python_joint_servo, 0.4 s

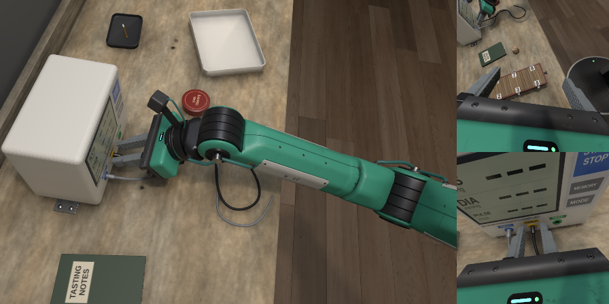R joints 11 37 6 95 -144 52 2, 680 -527 45, 84 -4 -55, -6 -100 -1, 26. L joints 55 26 -42 109 -85 86 -57, 515 4 240, -16 -73 -66, -83 46 -31, 110. Torso joints 657. Camera 525 -177 671, -6 -52 -85, -99 -7 11
right.servo_j([0.184, 0.651, 0.110, 1.664, -2.512, 0.902, 0.035])
right.gripper.move(0.026)
left.servo_j([0.963, 0.458, -0.730, 1.898, -1.492, 1.499, -0.996])
left.gripper.move(0.110)
torso.move(0.657)

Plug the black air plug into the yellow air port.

right.servo_j([0.155, 0.703, 0.165, 1.789, -2.483, 1.006, 0.088])
